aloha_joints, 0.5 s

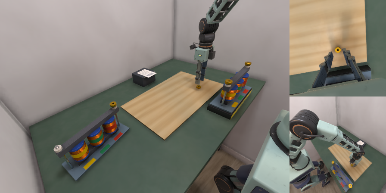R joints 38 40 3 95 -3 45 -37, 458 -311 874, 1 0 -100, 4 -100 0, 40. Torso joints 349. Base. Camera 130 384 1276, 64 -52 -57, -68 -73 -9
[0.671, 0.698, 0.056, 1.664, -0.047, 0.777, -0.639, 0.29, 0.349, 0.000, 0.000, 0.000]

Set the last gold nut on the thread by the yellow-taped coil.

[0.743, 0.704, 0.103, 1.746, -0.003, 0.622, -0.713, 0.29, 0.349, 0.000, 0.000, 0.000]
